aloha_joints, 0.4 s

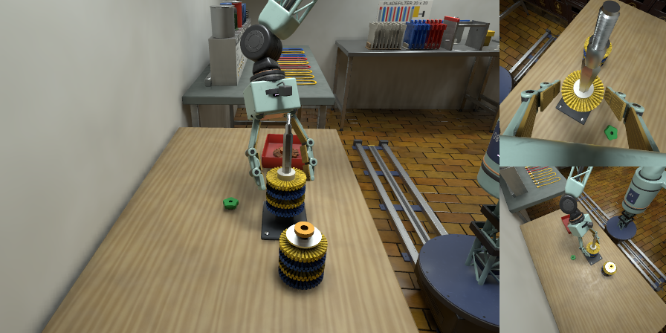R joints -9 56 87 40 52 -133, 838 295 133, -19 48 -85, 93 37 0, 116. Torso joints 157. Camera 876 1004 561, 6 -87 -49, -100 -6 -2
[-0.151, 0.977, 1.519, 0.694, 0.912, -2.313, 0.66, 0.157]

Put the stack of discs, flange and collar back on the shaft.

[-0.289, 0.873, 1.570, 0.494, 0.792, -2.031, 0.71, 0.157]
